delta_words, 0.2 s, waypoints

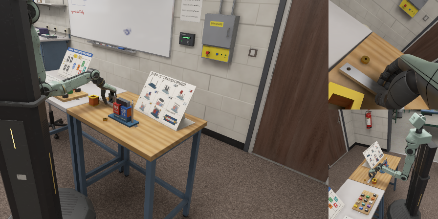R -369 660 1585, -1 100 0, 71 0 71, 20, tips 19 36 149, 31 75 150, 8 75 149, -14 49 72. Base. Camera 1569, 3 40 92, 100 -7 0

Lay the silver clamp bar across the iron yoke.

R right 2 up 31 near 4 tipaway 0 close 15t503529490i498485495m499487495r500501497 B500500500
